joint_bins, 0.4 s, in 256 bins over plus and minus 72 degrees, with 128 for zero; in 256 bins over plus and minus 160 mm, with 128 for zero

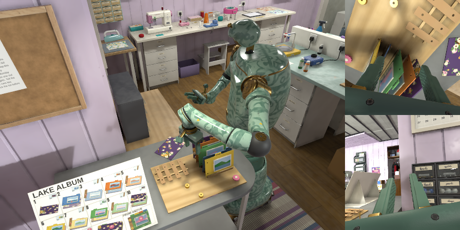R joints 12 41 -56 118 -112 -44 -33, 396 -70 183, 68 56 46, 56 -81 15, 25. L joints 38 82 -26 119 135 -123 -58, 355 402 181, -7 -8 -99, 71 -70 1, 60. Torso joints 342. Base. Camera 329 1170 936, 11 -80 -59, -99 -9 -7

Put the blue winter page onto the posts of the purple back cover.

128 128 128 128 128 128 128 58 128 128 128 128 128 128 128 140 128 139 114 145
